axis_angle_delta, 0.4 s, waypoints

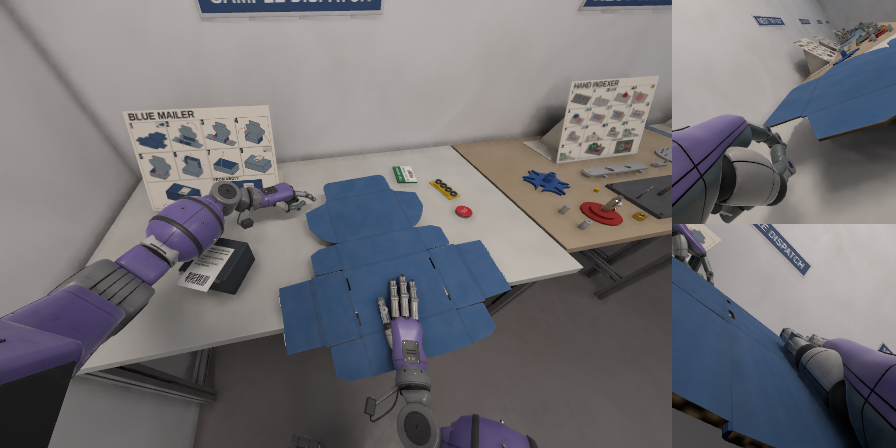R 371 -79 808, 71 9 -70, 69 9 72, 29, tips 55 104 74, 27 143 97, 4 153 102, -18 145 97. L 610 245 890, 33 -29 -90, -68 59 -44, 0, tips 33 -78 94, 29 -110 121, 5 -40 64, -10 -37 58. Base. Head 12 47. Camera 133 17 1380, 67 14 -73, 21 -98 0

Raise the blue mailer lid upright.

right position: 0.0 -0.1 -0.1; rotation: -0.85 -0.08 -0.53 0.1; gripper: 2.9; thumb: 0.0 0.0 0.0; index: 0.0 0.0 -0.1; middle: 0.0 0.0 0.0
left position: 0.6 -1.1 -0.1; rotation: -0.18 -0.41 0.89 0.1; thumb: 0.0 0.0 0.0; index: 0.0 0.0 0.1; middle: 0.0 0.0 0.0; ring: 0.0 0.0 0.0
